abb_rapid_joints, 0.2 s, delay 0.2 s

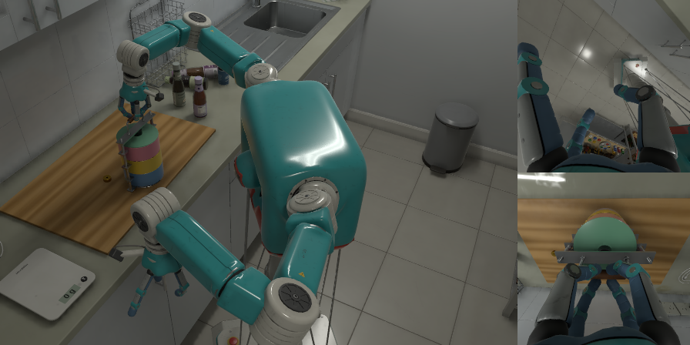R joints 80 79 -61 114 96 -98 43, 427 -338 267, 11 -10 -99, 98 18 9, 15, tips 0 -14 123, 14 0 122, 0 15 122, -15 0 123. L joints 78 87 -52 119 -70 101 5, 363 344 300, 0 0 -100, 67 -74 0, 43, tips 0 28 123, 96 0 109, 0 -28 123, -96 0 108. Torso joints 523. Base. Camera 319 1006 1167, -16 -74 -66, -98 19 2
T_ROB_R: MoveAbsJ [80.4,78.6,-61.0,113.6,95.7,-97.5,43.3], vmax, fine, tool0;
T_ROB_R: g_MoveTo 15.3;
T_ROB_R: Set_thumb [0.0,-13.7,122.5];
T_ROB_R: Set_index [14.0,0.0,121.8];
T_ROB_R: Set_middle [0.0,15.0,121.8];
T_ROB_R: Set_ring [-14.7,0.0,122.5];
T_ROB_L: MoveAbsJ [77.7,86.8,-52.4,118.8,-69.6,101.1,5.2], vmax, fine, tool0;
T_ROB_L: g_MoveTo 42.7;
T_ROB_L: Set_thumb [0.0,27.9,123.3];
T_ROB_L: Set_index [96.0,0.0,108.5];
T_ROB_L: Set_middle [0.0,-28.2,123.3];
T_ROB_L: Set_ring [-96.0,0.0,108.4];
Set_torso [522.8];
Set_base [0.0,0.0,0.0];

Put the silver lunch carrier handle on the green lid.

T_ROB_R: MoveAbsJ [80.0,78.5,-61.2,113.8,95.4,-97.2,43.4], vmax, fine, tool0;
T_ROB_R: g_MoveTo 22.1;
T_ROB_R: Set_thumb [0.0,-17.9,122.9];
T_ROB_R: Set_index [17.8,0.0,122.0];
T_ROB_R: Set_middle [0.0,18.8,122.0];
T_ROB_R: Set_ring [-19.1,0.0,122.9];
T_ROB_L: g_MoveTo 43.0;
T_ROB_L: Set_thumb [0.0,27.9,122.9];
T_ROB_L: Set_index [95.7,0.0,109.2];
T_ROB_L: Set_middle [0.0,-28.6,123.1];
T_ROB_L: Set_ring [-95.8,0.0,108.6];
